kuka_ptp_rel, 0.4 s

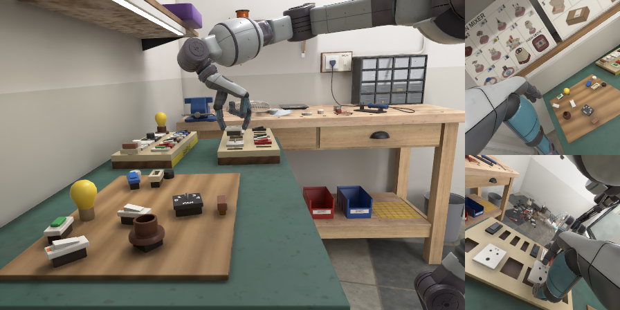R joints 113 45 -105 85 116 -105 -139, 659 -303 97, -1 0 -100, -100 3 1, 31, tips 22 22 153, 22 91 155, 9 55 79. L joints 87 62 -28 123 70 -105 44, 610 330 412, 0 0 -100, -100 0 0, 119, tips 22 14 152, 30 -130 154, 6 -130 154. Torso joints 482. Base. Camera 586 748 261, 8 -97 -24, -100 -7 -4

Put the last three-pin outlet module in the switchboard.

R: PTP_REL {A1 -0.69, A2 0.12, A3 -0.04, A4 0.23, A5 -1.56, A6 -0.12, A7 -2.35}
R: GRIP(15.6)
R: SET_thumb({thumb_x -0.4, thumb_y 1.0, thumb_z 0.0})
R: SET_index({index_x 1.0, index_y -0.7, index_z 0.3})
